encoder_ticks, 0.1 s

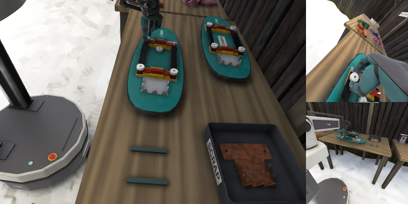R joints -1 84 126 36 -81 -90, 647 115 923, 1 -2 -100, 8 100 -2, 33, tips 15 24 122, 23 71 123, 6 72 123, -8 31 78, -18 32 70. Torso joints 692. Base. Camera 705 -640 1338, 1 68 -73, 99 10 10
2042,3000,126,2462,1122,1027,33,15,24,122,23,71,123,6,72,123,-8,31,78,-18,32,70,692,0,0,2048

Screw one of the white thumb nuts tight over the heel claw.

2029,3004,182,2434,926,777,32,15,24,122,23,71,123,6,72,122,-8,31,78,-18,32,71,692,0,0,2048
